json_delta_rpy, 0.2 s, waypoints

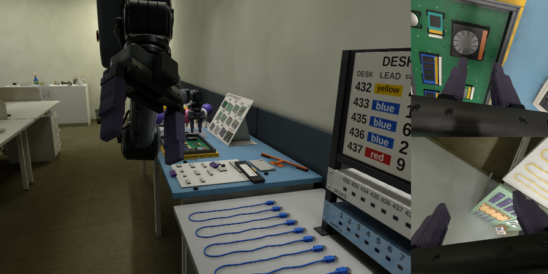R -15 -705 388, -10 -67 -74, 75 43 -49, 94. L 384 625 78, 0 0 -100, 100 -1 0, 36. Base. Camera -43 -1076 490, 27 93 -25, 96 -27 1

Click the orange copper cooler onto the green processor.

{"right": {"position": {"x": 1.2, "y": -1.7, "z": 1.1}}, "left": {"position": {"x": 1.7, "y": -2.1, "z": -0.7}}, "base": {"forward": 34.1, "left": -33.6, "turn_left": 0.0}}
